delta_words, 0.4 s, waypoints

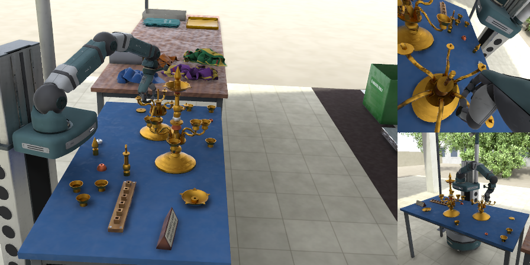R -197 783 2006, 32 93 16, -67 35 -66, 0, tips 16 37 105, 19 54 108, 6 45 63. Base. Camera 931, 2 42 91, 100 -4 0

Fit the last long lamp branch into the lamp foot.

R right 1 tipaway 0 open 6t500493500i499508500m500500502 B500500500
